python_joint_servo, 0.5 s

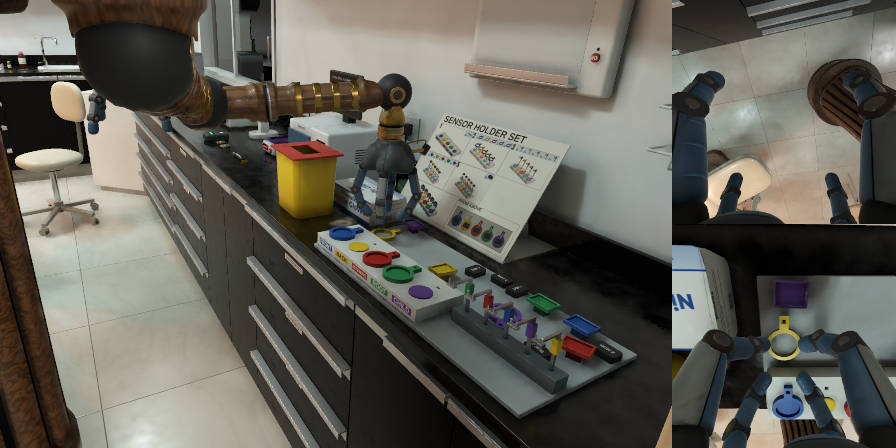R joints -38 74 86 96 106 95 -67, 712 -324 78, 0 0 -100, -98 -20 0, 58, tips 0 -38 179, 39 0 179, 0 39 179, -39 0 179. L joints 67 106 -85 131 -75 83 -25, 508 267 263, 0 0 -100, 0 -100 0, 195, tips 0 110 179, 110 0 179, 0 -110 179, -110 0 179. Torso joints 364. Base. Camera -336 -696 506, 83 40 -39, 45 -89 4
right.servo_j([-0.672, 1.287, 1.508, 1.670, 1.851, 1.653, -1.174])
right.gripper.move(0.058)
right.move_thumb(0.000, -0.038, 0.179)
right.move_index(0.039, 0.000, 0.179)
right.move_middle(0.000, 0.039, 0.179)
right.move_ring(-0.039, 0.000, 0.179)
left.servo_j([1.161, 1.844, -1.484, 2.291, -1.311, 1.456, -0.444])
left.gripper.move(0.195)
left.move_thumb(0.000, 0.110, 0.179)
left.move_index(0.110, 0.000, 0.179)
left.move_middle(0.000, -0.110, 0.179)
left.move_ring(-0.110, 0.000, 0.179)
torso.move(0.364)
base.move(0.000, 0.000, 0.000)

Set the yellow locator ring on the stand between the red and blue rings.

right.servo_j([-0.673, 1.256, 1.544, 1.650, 1.887, 1.615, -1.162])
right.move_index(0.039, 0.000, 0.180)
right.move_middle(0.000, 0.039, 0.180)
